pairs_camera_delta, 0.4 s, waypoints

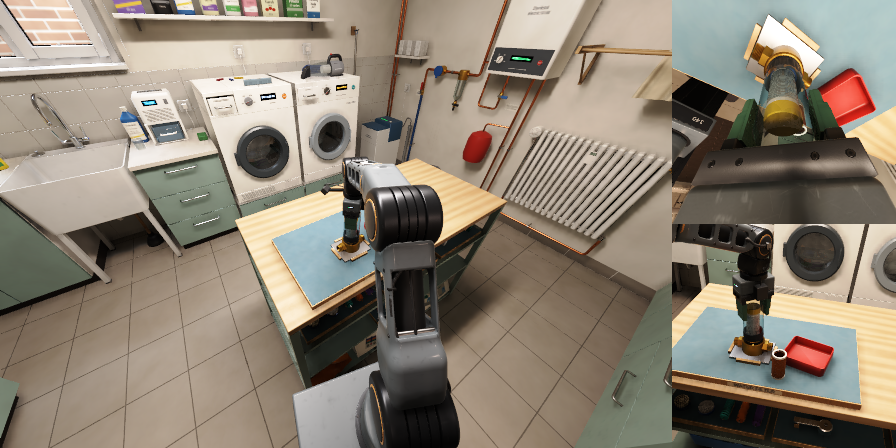R 57 -15 769, 0 76 65, 24 -64 73, 57. Camera 656, 0 -76 -65

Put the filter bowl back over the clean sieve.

position x=-1 y=+1 z=+2 rotation rx=+0.0 ry=+41.7 rz=+36.1 grip=-9
